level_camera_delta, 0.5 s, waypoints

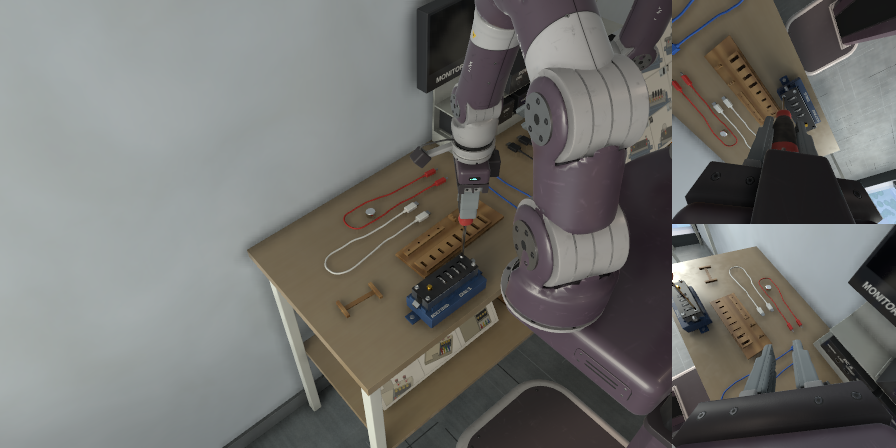R 318 721 934, -73 67 10, -14 -29 95, 26. L 160 728 706, 0 100 0, -5 0 -100, 30. Base. Camera 940, -8 73 68, 99 11 0

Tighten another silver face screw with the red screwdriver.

R500500501 L500494499500487501470
